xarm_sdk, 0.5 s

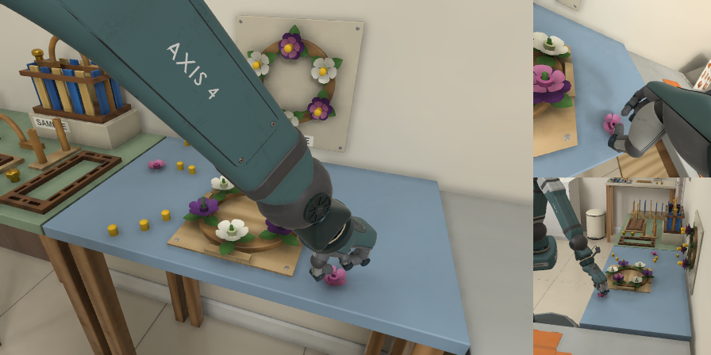R 349 -405 22, 9 5 -99, 43 -90 0, 9, tips 17 30 106, 17 64 108, 6 43 74. Base. Camera -1 -280 407, 85 -4 -52, -4 -100 2
arm.set_servo_cartesian([349.1, -404.9, 22.5, -179.9, -6.0, 25.2])
arm.set_gripper_position(82)
arm.move_thumb(17.5, 29.6, 106.2)
arm.move_index(17.5, 64.4, 108.1)
arm.move_middle(6.3, 43.4, 74.1)
base.move(0.0, 0.0, 0.0)

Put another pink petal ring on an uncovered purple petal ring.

arm.set_servo_cartesian([351.2, -403.8, 3.2, -179.9, -6.0, 25.2])
arm.set_gripper_position(83)
arm.move_thumb(17.4, 29.5, 106.2)
arm.move_index(17.2, 64.4, 108.0)
arm.move_middle(6.3, 43.5, 74.6)
base.move(-0.1, 0.0, 0.0)
